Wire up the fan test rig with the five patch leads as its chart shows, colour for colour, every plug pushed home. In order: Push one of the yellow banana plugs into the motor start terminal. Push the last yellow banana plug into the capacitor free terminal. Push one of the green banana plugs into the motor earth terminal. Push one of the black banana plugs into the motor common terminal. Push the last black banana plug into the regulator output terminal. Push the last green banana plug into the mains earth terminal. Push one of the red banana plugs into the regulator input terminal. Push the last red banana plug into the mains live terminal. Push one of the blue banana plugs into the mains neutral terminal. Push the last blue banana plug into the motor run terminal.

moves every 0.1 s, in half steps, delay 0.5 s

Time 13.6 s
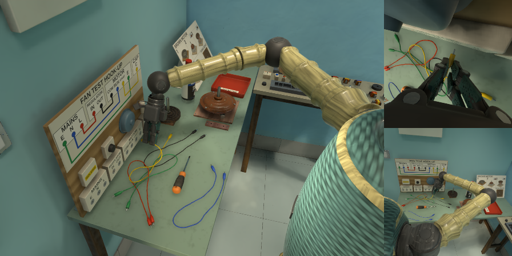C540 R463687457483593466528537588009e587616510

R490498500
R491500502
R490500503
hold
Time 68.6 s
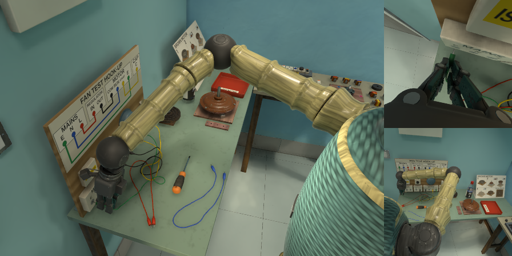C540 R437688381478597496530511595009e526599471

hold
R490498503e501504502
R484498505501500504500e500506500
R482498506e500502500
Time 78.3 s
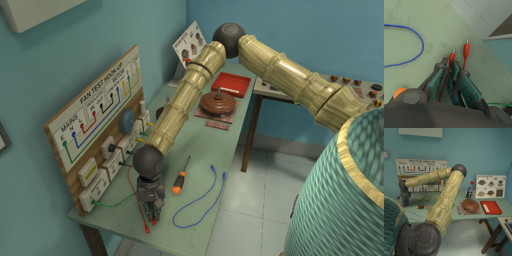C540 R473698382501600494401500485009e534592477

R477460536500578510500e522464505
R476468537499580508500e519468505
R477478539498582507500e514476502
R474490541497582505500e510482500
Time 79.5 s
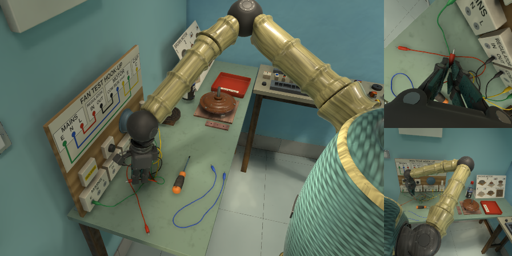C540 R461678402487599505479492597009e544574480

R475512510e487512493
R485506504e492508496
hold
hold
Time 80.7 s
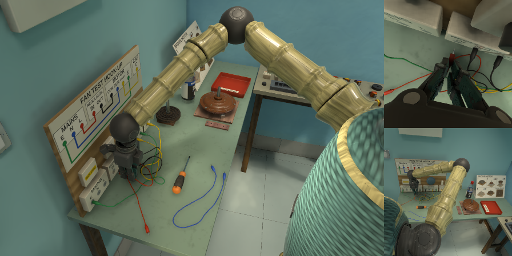C540 R449687412492599509530493595009e538579477

R493498501
hold
hold
R496498501
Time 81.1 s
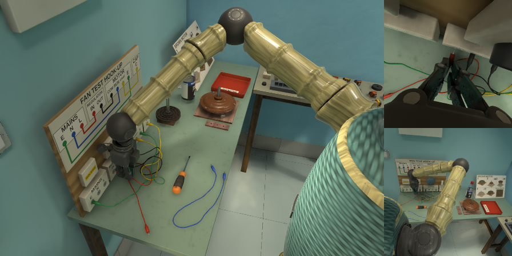C540 R446687414492599510530493595009e537579476

hold
R490498503
R484498505502498503500e497506500
R481500508
R478500507501500504500
R473500508501500507500
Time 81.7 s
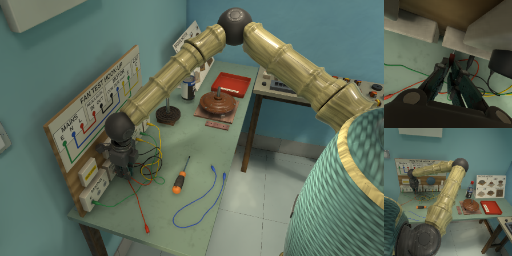C540 R446687414492599510530493595009e536579475

R470500511
hold
R475502510
hold
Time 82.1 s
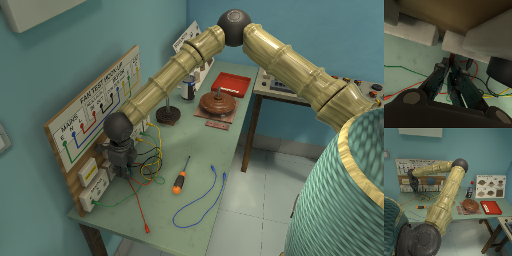C540 R445687414493599510529493595009e536581475

hold
hold
R483502508502500506500
R489502506501500504500
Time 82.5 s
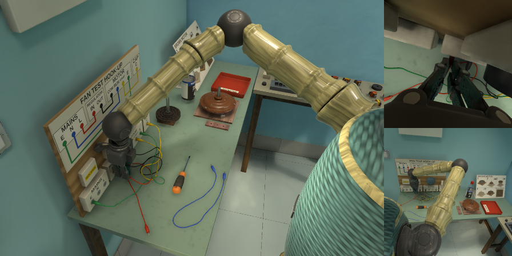C540 R444687414493599510530493595009e535581475

R497500502
R501500502501500502500
R503500500
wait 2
R502500499500500500511
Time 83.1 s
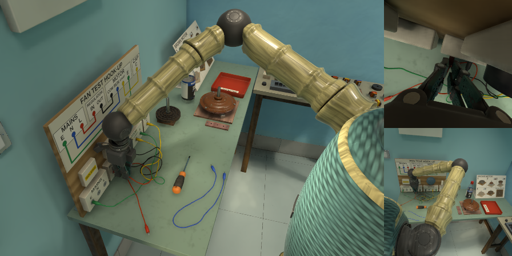C540 R444687414493599509530493595009e535580475

hold
hold
R500500500
R502494499
R508480497e508492504
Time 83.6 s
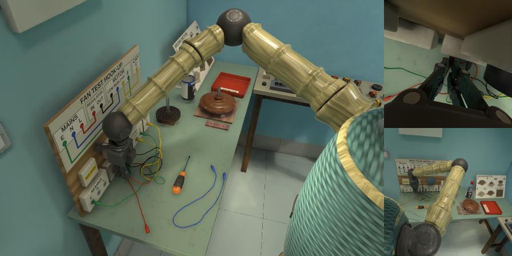C540 R444687414492599510530493595009e535580475

R516466488501494502500e515482506
R523458477500482503500e519478508
R527462463500464503508e520478509
R533476451502444506500e516490510
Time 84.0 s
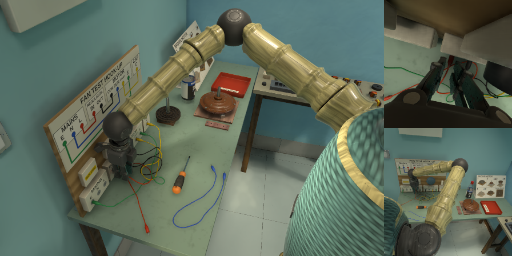C540 R444687415493599509530493595021e536580475

R535488444503432508500e513496510
R534494443505428509500e512496509
R533494441505426509500e508494504
R534496440508426507500e502494499
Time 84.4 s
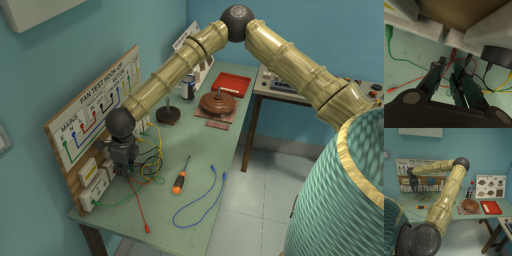C540 R447681412491599509524493597020e539576476

R536498439512426506500e495494494
R537500437514424504500e490492487
R537502437514422504500e488492484
R537504437515424503500e481492479
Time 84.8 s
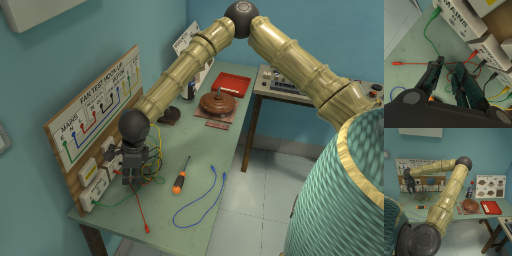C540 R455677401482598505477491597028e542574478

R539506436516422500500e477492475
R539506436517422499500e475488469
R537508437517424499500e473488465
R534508443517430499500e472490468
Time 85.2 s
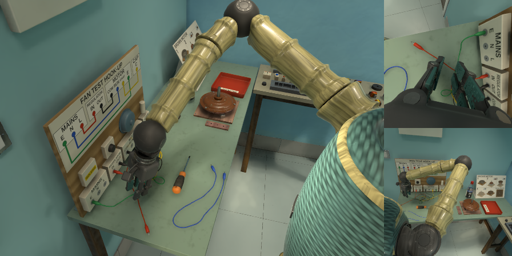C540 R463677387476597501429482568028e541573476

R528508452514442499500e475494471
R521506465509458498500
R512502480504474499500
hold
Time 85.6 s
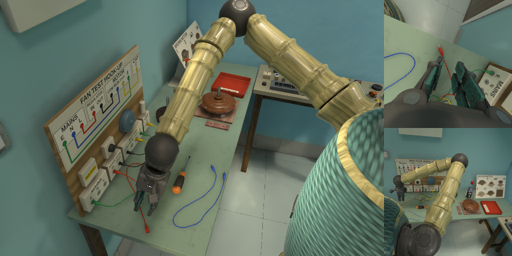C540 R471678374475597498404475514028e536570471

R502500499
hold
hold
hold
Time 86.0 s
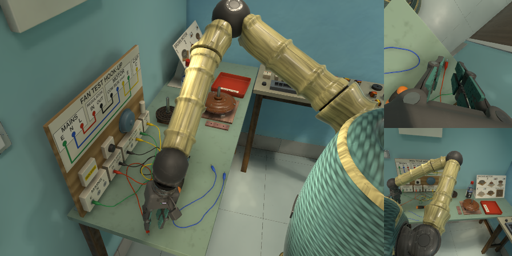C540 R477680364477597498408477469028e531569464

R492510509501500494500
R484522518499498488500
R474536531498498481500e494540515
R465544540499498476500e491554517
R465546540497498474500e488556514
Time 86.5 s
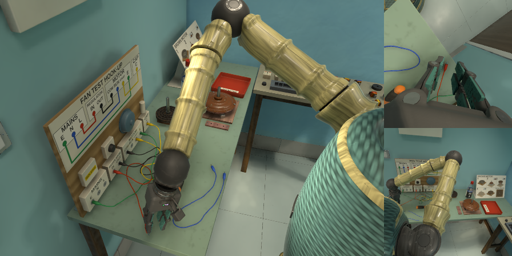C540 R478680363477597497409477465028e530568464

R469544535498498478500e487552510
R479540525499500486500
R490538513499500493500
R497528505
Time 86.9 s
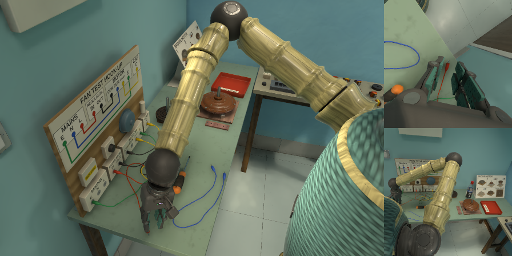C540 R475684366485599496408485464028e530573465

R500518500
R500512500
R500510500
R500510500
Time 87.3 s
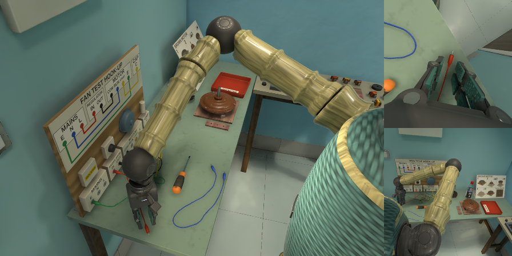C540 R468694374501600494407499463028e527584467

hold
hold
R500510500497500500490
R500510500497500500490
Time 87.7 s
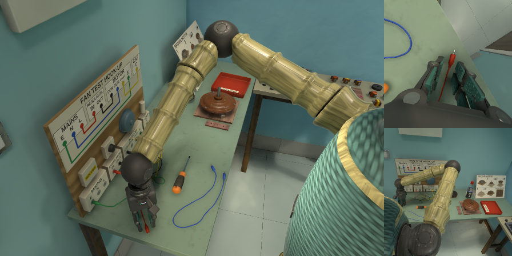C540 R468698375502600494407500463028e526586467

R500510500498500501490
R499510498498500501481
hold
hold
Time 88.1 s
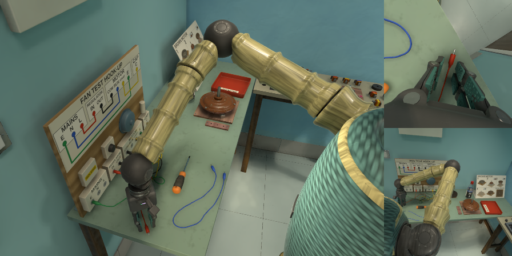C540 R468698374502600495407500463028e525586466

hold
hold
hold
hold
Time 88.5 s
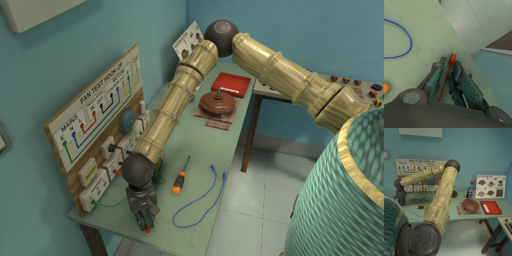C540 R468699375502600495407500463010e525586466

R497492500e505504506
R496474501497504500500e510494510
R492450506499526498500e515470506
R488436514499548498500e522458508
R483444521499566498500e524460511
R480454526496580498500e523464510
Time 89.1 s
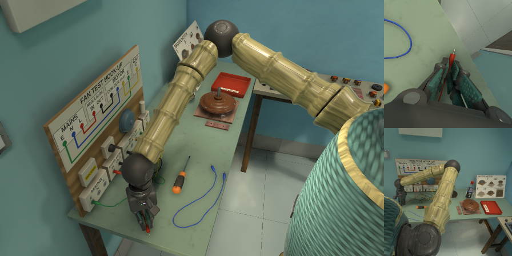C540 R468699375502600495407500463009e525586466

R478462527496584498500e523462507
R480466526496584498500e522464505
R480472529495586497500e519470505
R478480530493586495500e518472504
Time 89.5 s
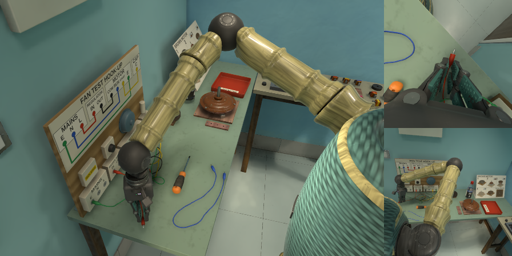C540 R466688377501600493401500488009e529581468

R478490530493584495500e514476502
R480498529493584495500e510480500
R478510530491584495500e507486499
R475520533491584495500e503492498
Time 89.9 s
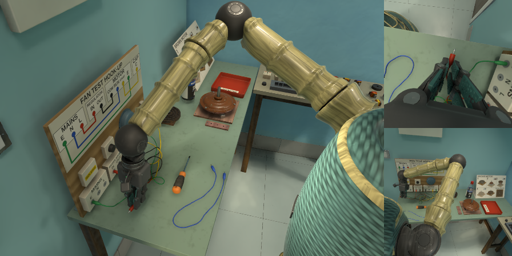C540 R461680382497600491413502549009e534573470

R475526533491580495500e499496496
R472526530491576495500e495498494
R471522525493556495500e491504495
R471518521495536497500
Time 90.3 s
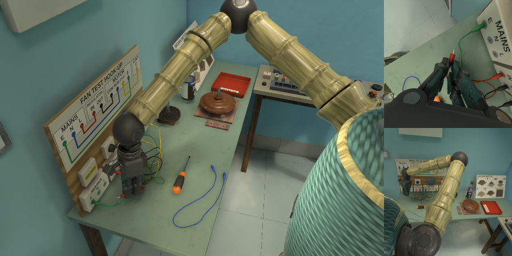C540 R456678389494599488460509591009e537568471

R470514516498520497500
R473508511
R485504504
R496500501
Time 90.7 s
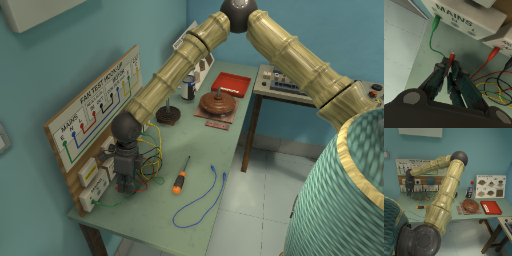C540 R450684396491598485517516597009e537567470

R500500500500500503500
hold
R502500499500500500500
hold
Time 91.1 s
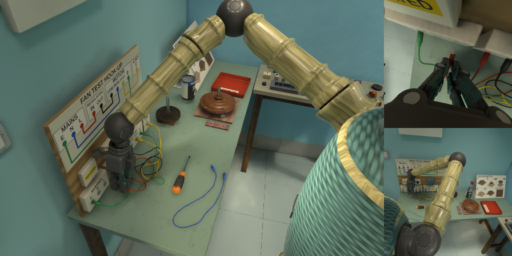C540 R444686399491598485530517594009e534569469

hold
hold
R494500502
R490500503
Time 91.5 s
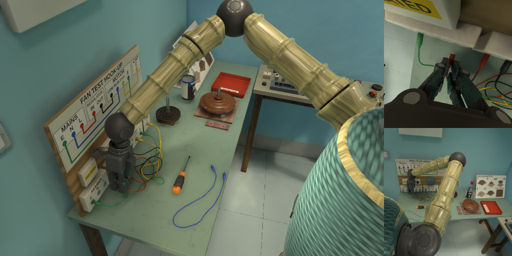C540 R444687399490598485529518594009e534569469

R490500503
R491500502
R491500502
R491500502
hold
R496500501
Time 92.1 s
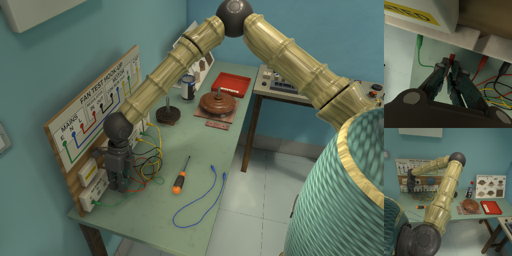C540 R443687400490598485529517594009e534570469

hold
hold
R491500502500500503500e500506503
R485500504e498508501
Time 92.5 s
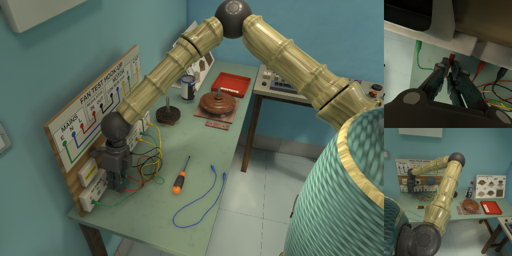C540 R441687400490598485530517594009e533571468

R481500505502500503500e496506498
R479500506e495504497
R475500507501502504500e495504497
R475500507e496500495
Re498502497
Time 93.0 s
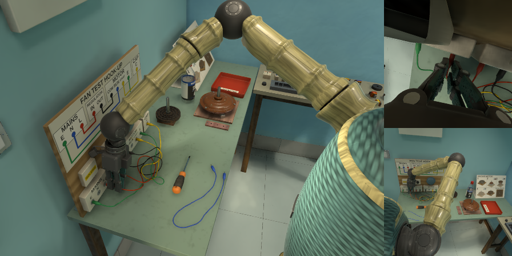C540 R441687401490598485529518594009e533571468

R476502509
hold
hold
hold
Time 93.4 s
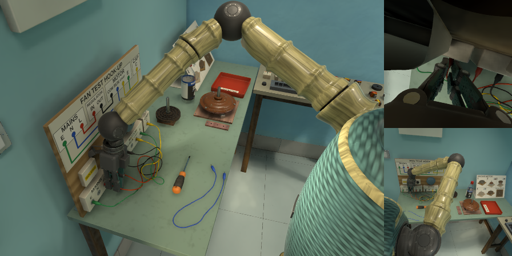C540 R439687401490598485530517594009e532572468

R484502505
R490502503500500503500
R496500501
R500500500500500500500
R502500499
hold
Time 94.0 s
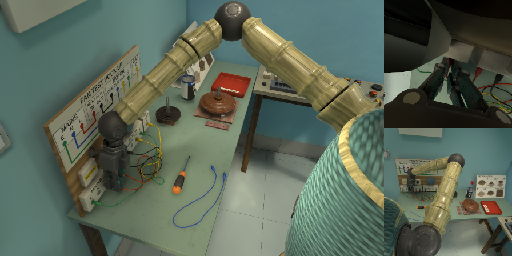C540 R439687401490598485530517594009e532573468

hold
R502500499500498500511
hold
hold
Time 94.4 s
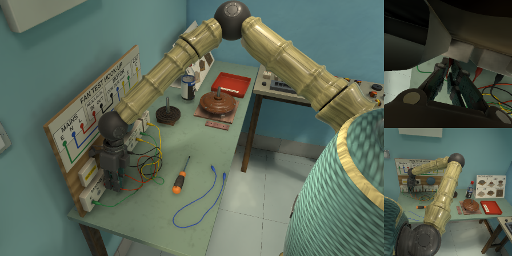C540 R439687401490598485530517594009e533572468

hold
R503492500
R507480502
R518466504500502500500
R532458508503506500500e531464514
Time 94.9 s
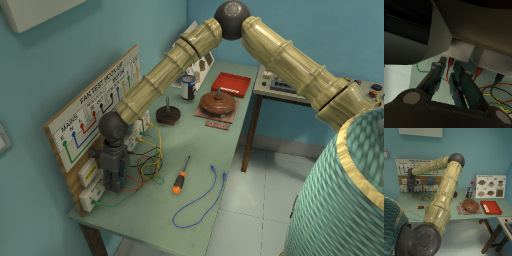C540 R440687401490598485529517594021e533572468

R549462517504512502508
R569476529508520504500
R584486535509526505500e558426503
R588486537511528507500e561424500
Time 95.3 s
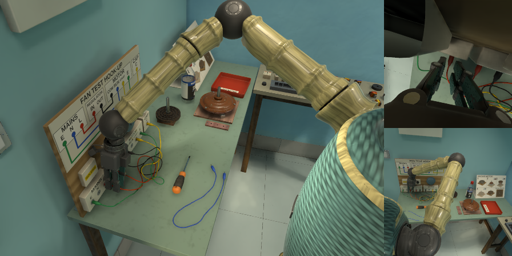C540 R440685401490598485529517594020e534570468

R592488539511530507500e562426494
R593490541509530505500e561432493
R593494541507530505500e560442496
R592498539504530505500e560450501
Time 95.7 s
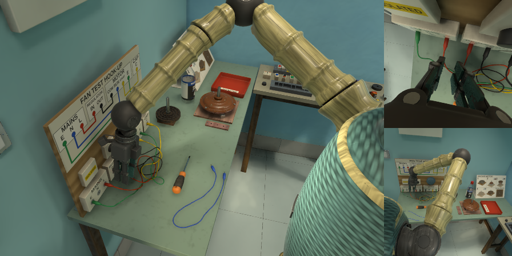C540 R451678405487599489538515591029e543559471

R592500539501528502500e561460506
R593502541500528500500e563470512
R593504541500530500500e566480519
R593506541500530500500e567488524
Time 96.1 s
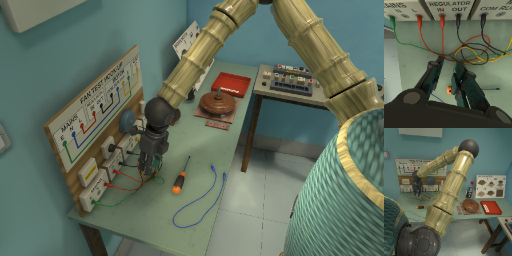C540 R471675414480598500556511582028e556543470

R593508541499528498500e571494528
R592510539496528498500e574500533
R585510537496526498500e572506533
R576510532498524497500e565508530
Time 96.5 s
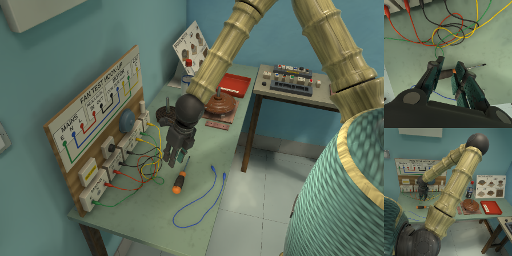C540 R491675423477597506572513568028e571534472

R558508525498518497500e553508522
R539504517499512498500
R521502511500508497500
R508502504
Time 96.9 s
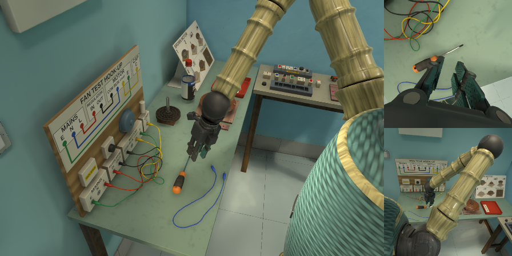C540 R512677431478597509585514550028e587533479

hold
hold
hold
hold
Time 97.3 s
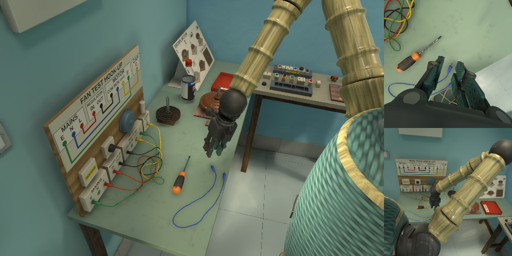C540 R525678437480598509591515537028e600535484

R501514494498502497500
R501530489495504491500
R501548482495508484500
R501558479494510479500
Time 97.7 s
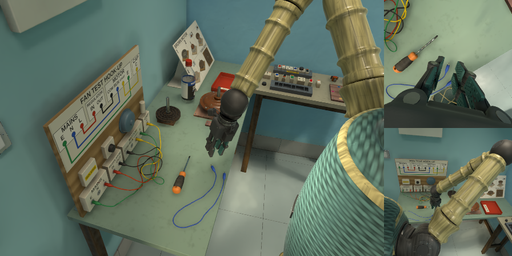C540 R526679438481598510592514536028e600534484

R504558479494508482500e428536503
R503548485496506488500e448536508
R504538492498504494500
R500530497
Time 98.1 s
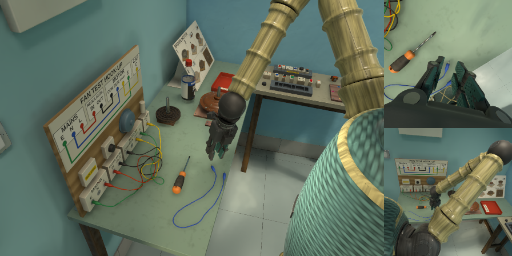C540 R526683436486599508594510534028e596536484

R499520498
R500512497
R502506493
R504506486
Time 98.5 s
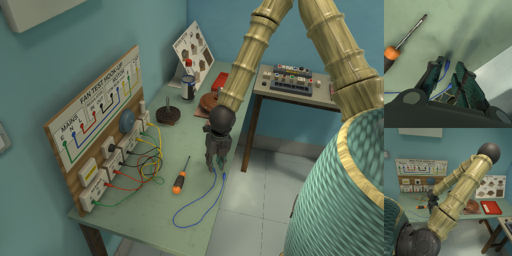C540 R527695432498600505596500528028e580543484

R505508481
R505508481
R505508481
R505510481
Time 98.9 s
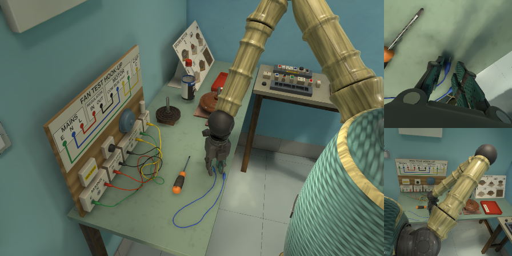C540 R527698432499600505596500527029e576546484

R504510486
R504510492
hold
hold
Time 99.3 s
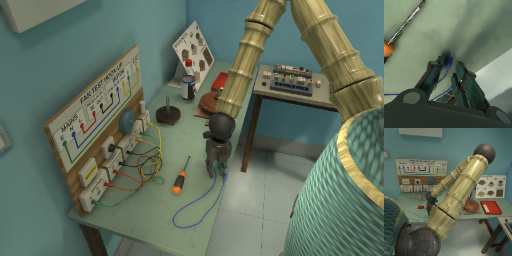C540 R528698429499600505596500528028e574545483

R503510495500500500490
R503510495500500500490
R503510495500500500490
R500510497500502500482
